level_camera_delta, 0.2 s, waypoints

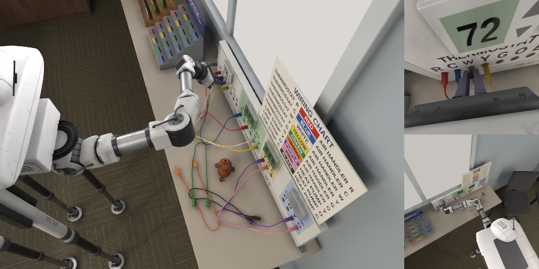R 85 972 886, 70 68 23, 31 0 -95, 11. Base. Camera 1850, 0 85 53, 100 0 0

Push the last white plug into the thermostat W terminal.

R505501501501498498517 B500501500
